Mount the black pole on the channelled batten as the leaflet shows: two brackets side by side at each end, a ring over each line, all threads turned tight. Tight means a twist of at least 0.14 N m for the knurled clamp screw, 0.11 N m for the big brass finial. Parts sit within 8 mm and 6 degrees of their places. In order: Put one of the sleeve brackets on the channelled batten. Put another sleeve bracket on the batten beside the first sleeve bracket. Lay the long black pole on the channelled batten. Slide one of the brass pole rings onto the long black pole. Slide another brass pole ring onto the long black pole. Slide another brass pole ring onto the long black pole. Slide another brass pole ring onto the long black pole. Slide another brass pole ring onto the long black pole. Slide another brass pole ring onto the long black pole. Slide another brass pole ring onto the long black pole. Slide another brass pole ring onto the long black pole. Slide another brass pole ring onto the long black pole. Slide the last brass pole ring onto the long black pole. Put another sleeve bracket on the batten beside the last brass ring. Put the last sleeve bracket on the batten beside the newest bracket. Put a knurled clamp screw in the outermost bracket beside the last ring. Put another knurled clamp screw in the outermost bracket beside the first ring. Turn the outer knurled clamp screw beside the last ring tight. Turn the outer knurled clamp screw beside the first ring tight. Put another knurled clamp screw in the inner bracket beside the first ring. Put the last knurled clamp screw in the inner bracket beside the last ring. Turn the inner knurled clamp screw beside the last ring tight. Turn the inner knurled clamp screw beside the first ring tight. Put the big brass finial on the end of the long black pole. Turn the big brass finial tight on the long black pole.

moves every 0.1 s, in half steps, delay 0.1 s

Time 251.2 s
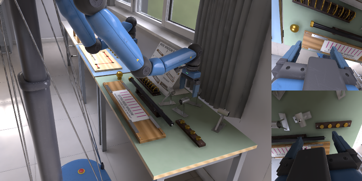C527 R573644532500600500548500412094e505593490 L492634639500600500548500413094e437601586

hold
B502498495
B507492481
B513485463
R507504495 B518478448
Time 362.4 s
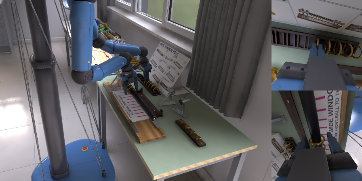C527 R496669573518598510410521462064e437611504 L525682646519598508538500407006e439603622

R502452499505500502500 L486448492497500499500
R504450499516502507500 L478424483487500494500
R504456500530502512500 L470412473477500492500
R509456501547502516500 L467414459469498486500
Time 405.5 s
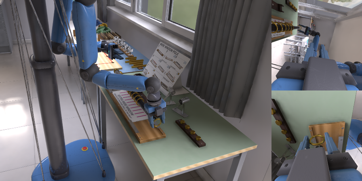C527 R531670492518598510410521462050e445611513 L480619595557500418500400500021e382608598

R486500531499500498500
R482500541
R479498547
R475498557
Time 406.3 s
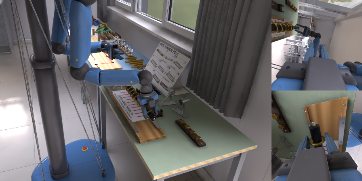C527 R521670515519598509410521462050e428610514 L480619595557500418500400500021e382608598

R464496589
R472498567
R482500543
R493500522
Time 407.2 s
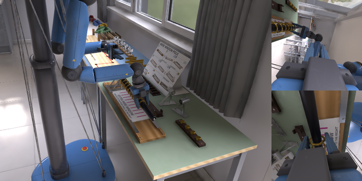C527 R513669534519598510410521462050e424609508 L480619595557500418500400500021e382608598

R499506498
R499506498500502500500
R500504500500502500514
hold
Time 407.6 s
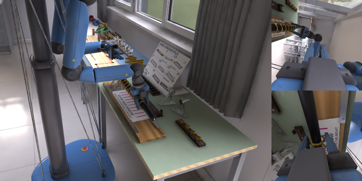C527 R513670534519598509410521463050e424609508 L480619595557500418500400500021e382608598

hold
hold
hold
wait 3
R500472500498496501500
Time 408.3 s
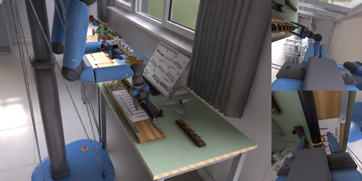C527 R513670534519598509410521463064e424609508 L480619595557500418500400500021e382608598

R501444502498492501506
R507436508497480499500
R511440513496466500500
R518444519494452500500
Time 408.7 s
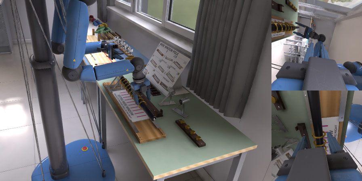C527 R514659535518598510414521453070e427610509 L480618595557500418500400500021e382608598

R525446527493440498500
R529456532493434498500
R532466533493432498500
R533476535495432498500
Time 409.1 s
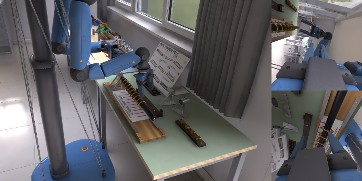C527 R520648542514598512450518415070e439611512 L480619595557500418500400500021e382608598

R535484536497432497500
R538492537496432495500
R538496537498432494500
R539500539500432494500
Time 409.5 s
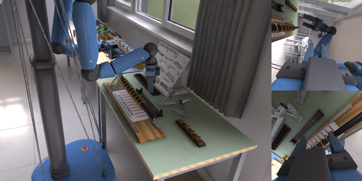C527 R527646549510598515493516402070e450611516 L480619595557500418500400500021e382608598

R540504538500432494500
R540508538499432492500
R540510538499432492500
R540510538502432493500
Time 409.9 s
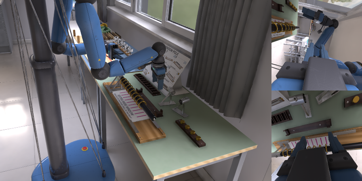C527 R536647557506598519544514411070e461610520 L480619595557500418500400500021e382608598

R540512538502432493500
R542514537501432491500
R542516537503432490500
R542516535505432490500
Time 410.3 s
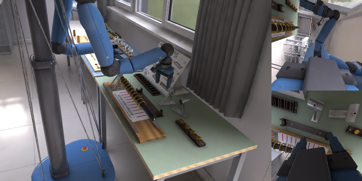C527 R545650566501598522583511445070e473606525 L480619595557500418500400500021e382608598

R542516535505432490500
R542514535505434490500
R541514534505436490500
R537512529503442490500
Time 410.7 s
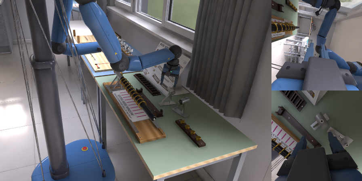C527 R554654574496597524600506493070e484601530 L480619595557500418500400500021e382608598

R530508523503452492500
R521504515504466494500
R513502510502478495500
R506502504501488497500
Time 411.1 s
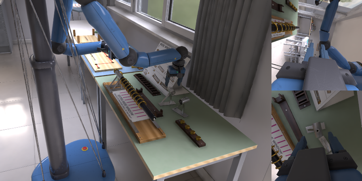C527 R560656578493597525597501525070e491596533 L480619595557500418500400500021e382608598

hold
hold
hold
R498522505
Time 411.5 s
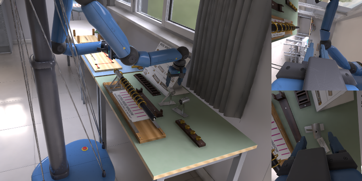C527 R561656578492597525596500529070e492596533 L480619595557500418500400500021e382608598

R495544510497502499500
R494552513
R494550513
R496544512
